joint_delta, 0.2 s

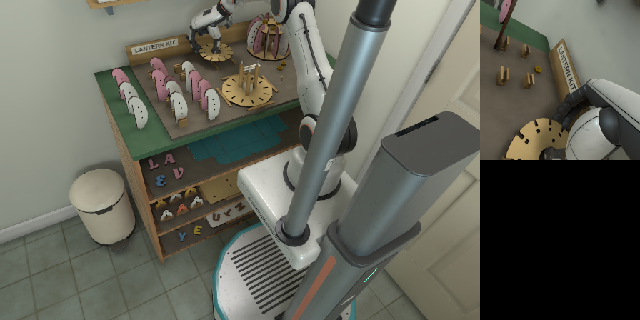R joints 10 49 66 26 53 -101, 831 -22 928, 12 -10 -99, 64 77 0, 45, tips 22 31 176, 33 97 178, 9 96 178, -15 61 80, -31 59 72. Torso joints 533. Base. Camera -336 526 1699, 55 -37 -75, -49 -87 7

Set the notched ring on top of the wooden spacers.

R501479527504489507485t501516497i499492498m500493498r500501500l501500500 B500500500
